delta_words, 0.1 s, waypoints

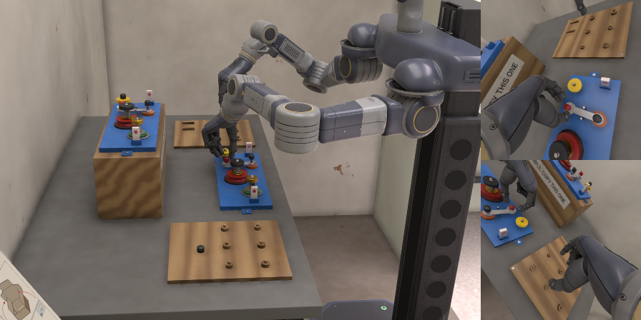R -12 580 1767, 0 100 0, -87 0 -50, 40, tips 15 9 124, 15 84 125, 7 44 74, -10 40 66, -21 39 60. L -32 647 1528, 13 99 1, 76 -9 -65, 28, tips 15 -25 124, 24 -68 125, 7 -68 125, -10 -40 66, -21 -39 59. Base. Camera 693, 1 40 92, 100 -2 0

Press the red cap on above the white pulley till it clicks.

R right 0 close 1t500500500i500500500m499500499r500499500l501500499 L left 11 up 1 away 9 close 1t499501500i500500500m500500500r500500499l500500500 B500500500
